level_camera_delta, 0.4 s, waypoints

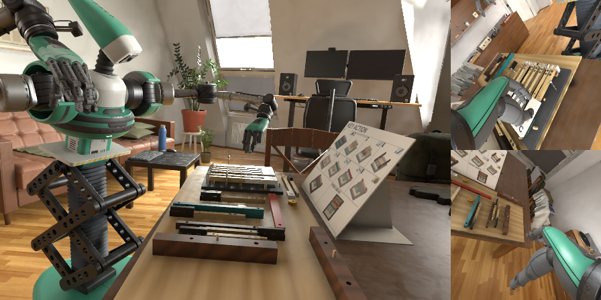R -317 48 619, 1 100 0, 89 -1 -45, 96, tips 15 -12 123, 21 106 124, 4 106 125, -13 107 122, -28 104 102. L 116 234 1189, -3 100 -2, 57 4 82, 18, tips 15 -30 124, 24 -64 126, 7 -63 125, -10 -40 66, -22 -39 60. Base. Camera 352, 1 20 98, 100 -5 0

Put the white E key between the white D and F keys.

R500500499500500500500t500500500 L500500499t500500500i500500500m500500500r500500500l500500500 B484555454
